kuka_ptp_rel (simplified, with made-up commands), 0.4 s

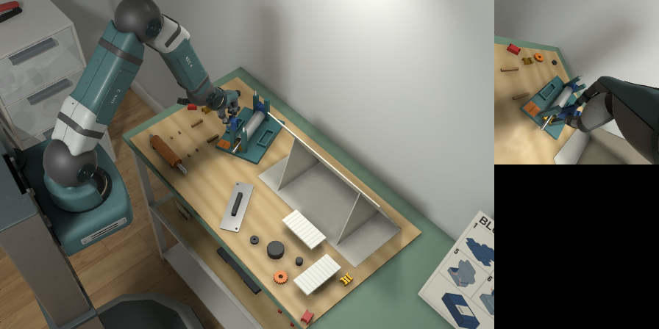R joints -16 42 119 -19 -16, 555 149 173, 8 -15 -99, 88 48 -1, 7, tips 16 32 124, 16 62 126, 7 45 63. Torso joints 855. Base. Camera -35 -896 1467, 32 53 -78, 84 -55 -2

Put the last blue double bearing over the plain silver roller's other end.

PTP_REL {A1 0.34, A2 0.59, A3 -2.70, A4 2.06, A5 -0.07}
GRIP(0.0)
